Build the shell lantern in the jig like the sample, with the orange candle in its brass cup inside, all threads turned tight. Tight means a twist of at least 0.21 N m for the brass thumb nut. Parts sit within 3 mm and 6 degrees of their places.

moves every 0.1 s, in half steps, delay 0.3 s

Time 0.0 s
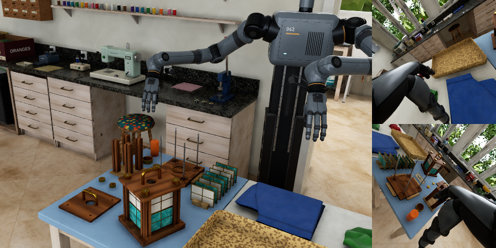C522 R464643671501600500486500401096t517487622i529606624m506607625r482607621e543588734 L615620550500600500514500599096t517513622i529394624m506393625r482393621e705567601

hold
B504500495
B513500483
B524499466
R498502495 B535498451
R496504495 L491506491 B544498441
B550497436
B551497432
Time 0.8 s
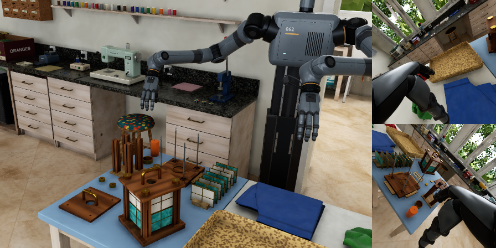C522 R462643677500600500479500402096t517487622i529606623m506607625r482607621e544588734 L604619546499600500521500598096t517513622i529394624m506393625r482393621e699567593

B549497434
B545497441
B538498451
B528499465
R503498501 B516499481
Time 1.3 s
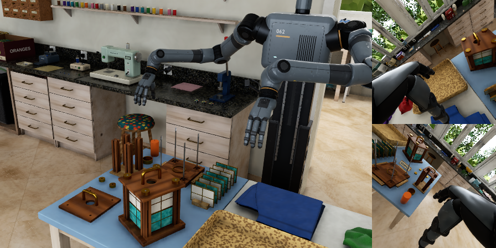C522 R455643695501600500455501411096t517487622i529606623m506607625r482607621e549588731 L559620532500600501545499589096t517513622i529394623m506393625r482393621e664567556

L508496503
R505496502 L511494504
hold
hold
hold
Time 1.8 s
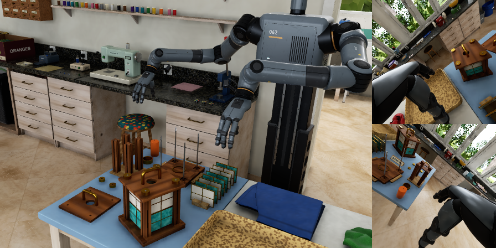C522 R453643702501600500447501415096t517487622i529606623m506607625r482607621e551588729 L541620530500600501553499585096t517513622i529394623m506393625r482393621e645567541

hold
hold
hold
hold
R503502501 L503500501 B500500500
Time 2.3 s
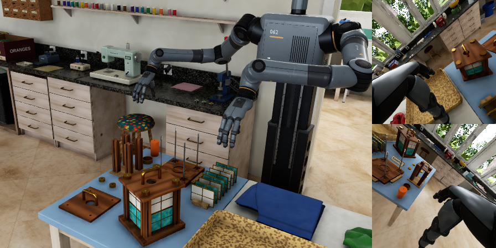C522 R453643702501600500447501415096t517487622i529606623m506607625r482607621e550588729 L542620531500600501553500585096t517513622i529394623m506393625r482393621e646567542

R500512500e500512500 L500512500e500512500
R497528499e500528500 L499530498e500528500
R499540498e500540500 L499542498e500540500
R500550500e499544498 L500550500e498544501
R500548500e499544498 L501548502e498544501
